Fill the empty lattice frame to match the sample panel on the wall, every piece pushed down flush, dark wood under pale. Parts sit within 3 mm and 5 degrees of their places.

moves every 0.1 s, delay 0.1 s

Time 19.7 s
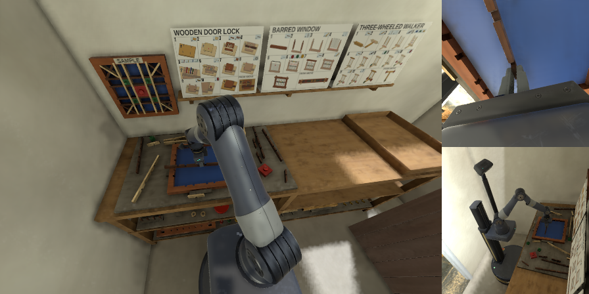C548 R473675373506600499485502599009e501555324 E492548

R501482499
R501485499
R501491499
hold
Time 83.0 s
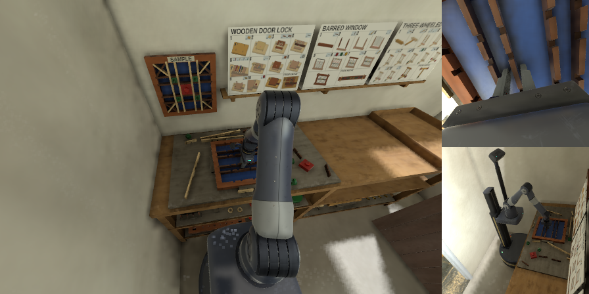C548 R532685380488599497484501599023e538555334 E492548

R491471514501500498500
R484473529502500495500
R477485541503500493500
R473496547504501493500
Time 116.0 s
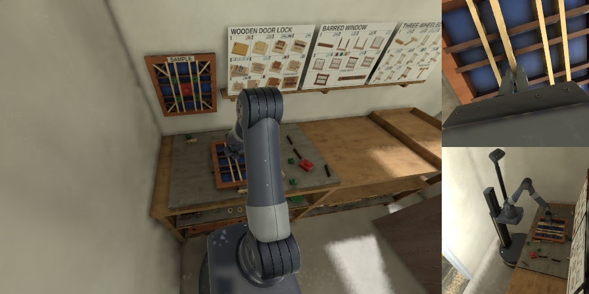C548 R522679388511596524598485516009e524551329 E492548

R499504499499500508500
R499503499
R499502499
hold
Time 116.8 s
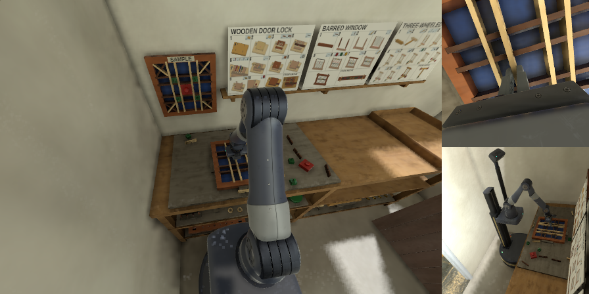C548 R522681389504597522598493516009e527551330 E492548

R499507498499500506500
R500510498499500504500
R500511498
R499507498
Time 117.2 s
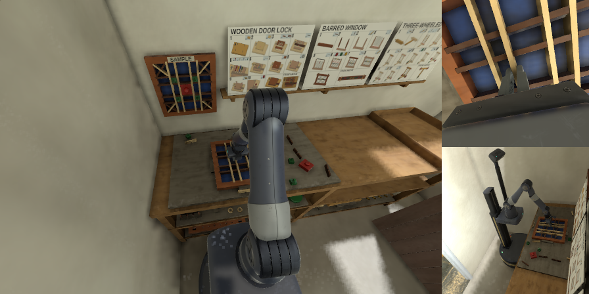C548 R522683388499598522599498516009e528553331 E492548

hold
hold
R499501498500500501511
hold
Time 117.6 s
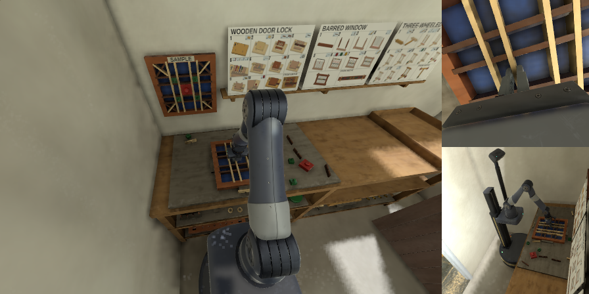C548 R522684389499598521599498516009e528554332 E492548

R499500499
R500495500
R502482500
R507471500
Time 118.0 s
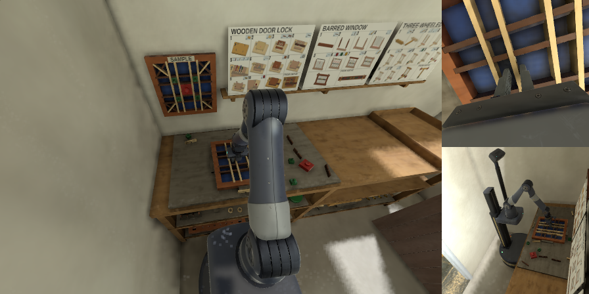C548 R522683388498598521599499516020e528553332 E492548

R526471503499499500500
R546480506497499499500
R559490508496498499500
R563498508496498499500
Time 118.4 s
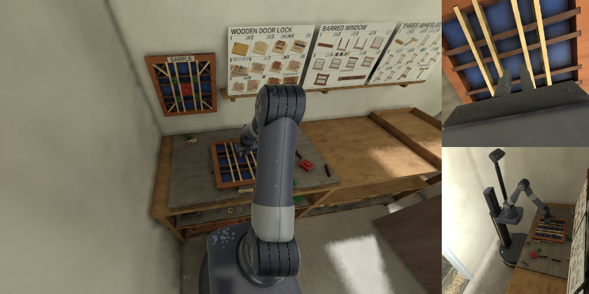C548 R536673391498598519598498517020e535548327 E492548

R564501509496498499500
R563501509497498499500
R563502508497499499500
R564502508496499499500
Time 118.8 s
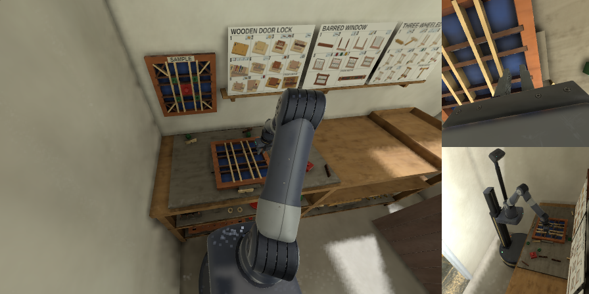C548 R564673395498599513598499520020e549552330 E492548

R564501509496498499500
R564501509497498499500
R563501509497498499500
R564501509496498499500
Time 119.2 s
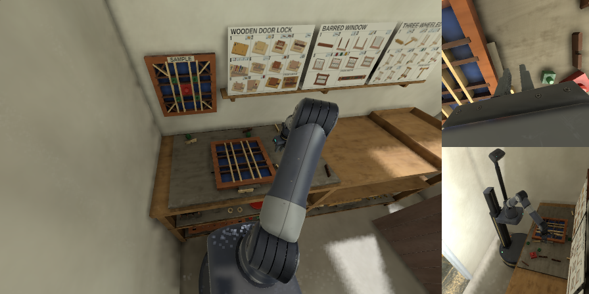C548 R591674399498600507597500523020e563561333 E492548

R562501508496498499500
R558501507497499499500
R547501506498499499500
R533501505498499499500
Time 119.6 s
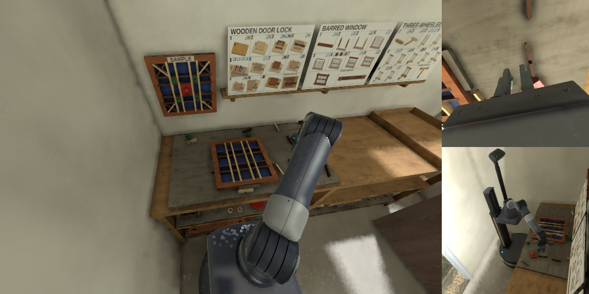C548 R618675403499600502597501525020e577577337 E492548

R516499502
R504499500
hold
hold
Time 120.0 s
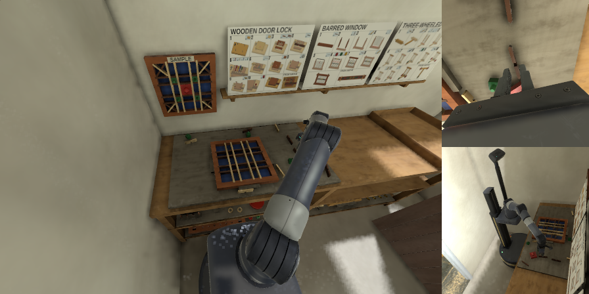C548 R624676404499600500597501526020e581585338 E492548

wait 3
R499498500
hold
R499499499
hold
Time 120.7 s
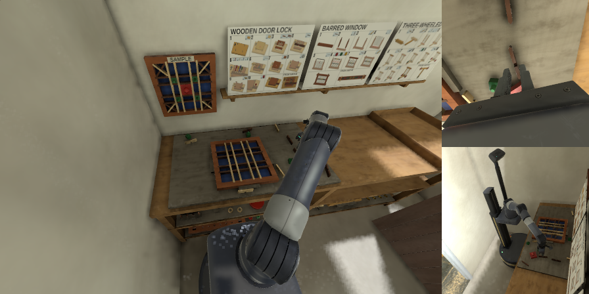C548 R624675404499600500597501526020e581584338 E492548

R499501499
R499512499
R499524499501501500500
R499527499
R500522499
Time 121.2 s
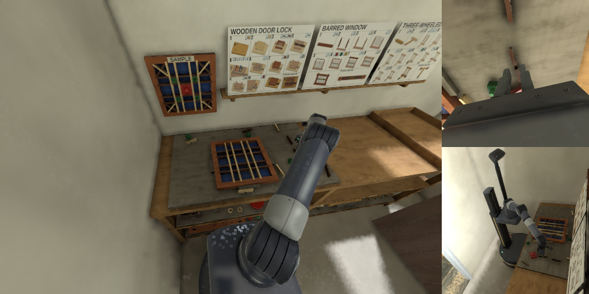C548 R623681404499600501597500526020e582587339 E492548

R500512499500500500500
hold
hold
R499498499500500500480
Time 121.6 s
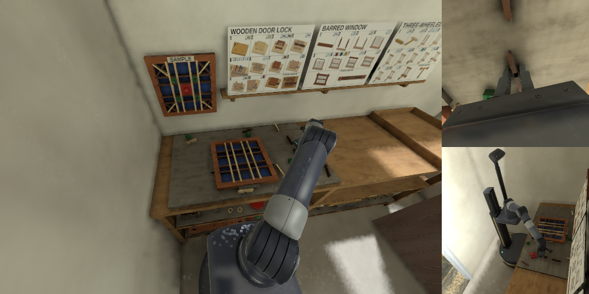C548 R623687404499600501597501525020e582590340 E492548

hold
hold
hold
hold
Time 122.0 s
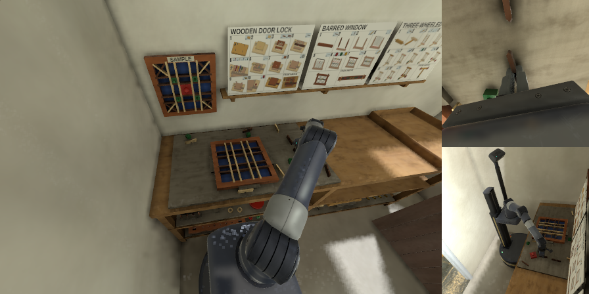C548 R623687404499600501597501525008e582590340 E492548

hold
R500485499
R497470500
R483465500501503500500
R466471501501507500500
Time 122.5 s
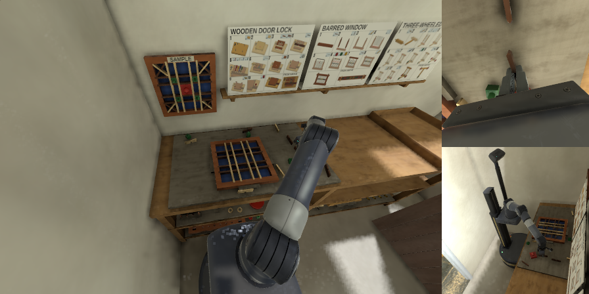C548 R623681404499600501597501525007e581586339 E492548

R450482503501510500500
R439493504501512501500
R436498504501513501500
R435498504501513500500
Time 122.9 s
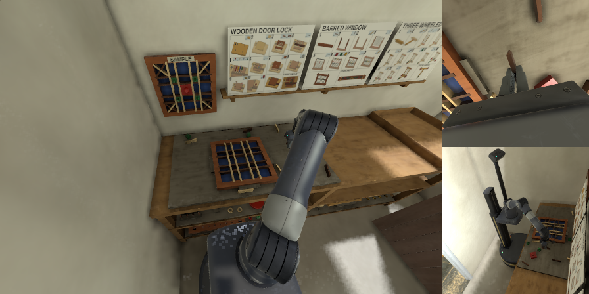C548 R603673406500600503599500512007e570572338 E492548

R435499504502513500500
R436499504502513501500
R436499504501513501500
R436499504501513500500
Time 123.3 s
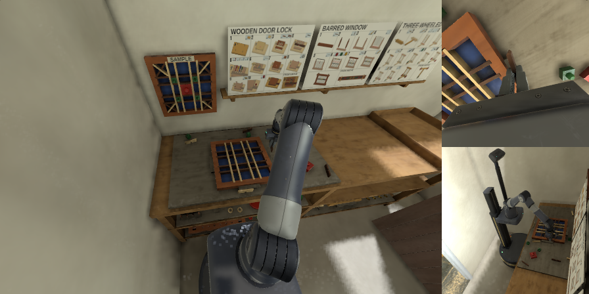C548 R575672408501600505600500491007e556564338 E492548

R436499504502513500500
R435498504502513500500
R437498504502513500500
R437499503501513500500
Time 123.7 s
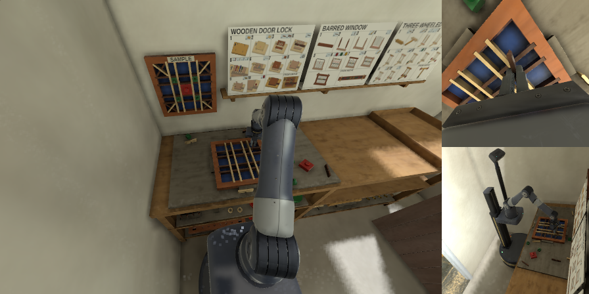C548 R547672410503600507596499472007e541561338 E492548

R437499504501513500500
R437500504502513500500
R437501503502513500500
R441502503501512500500
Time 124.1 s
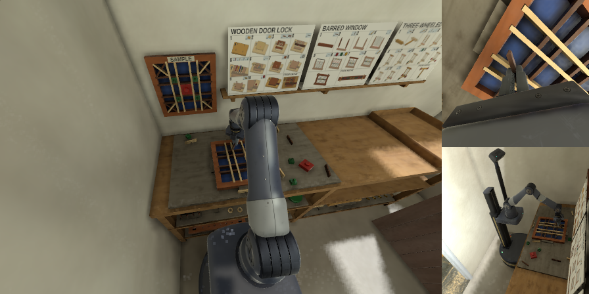C548 R520672411505600508589499454007e526562339 E492548

R458509502501509500500
R476515501501505500500
R491511500501502501500
hold
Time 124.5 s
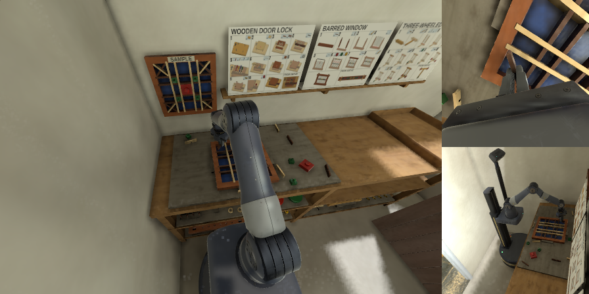C548 R501676412508599509581499442007e515568341 E492548

hold
R501499500
hold
R501500499
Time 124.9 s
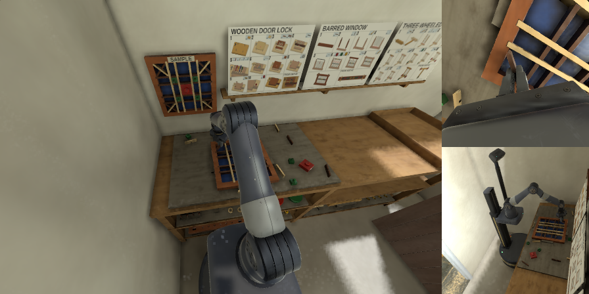C548 R500677413507599509581500442007e515568341 E492548

R501504499
R501507500500500499500
R500506499500501500500
R499502497499500501500
